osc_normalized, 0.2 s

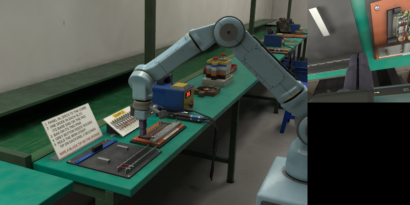R 610 145 59, 0 0 -100, 0 -100 0, 1. Base. Camera -7 1282 546, 43 -86 -28, -89 -45 1

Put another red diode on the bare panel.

[0.020, -0.278, -0.001, 0.002, -0.014, 0.000, 1.00, 0.000, 0.000, 0.000]
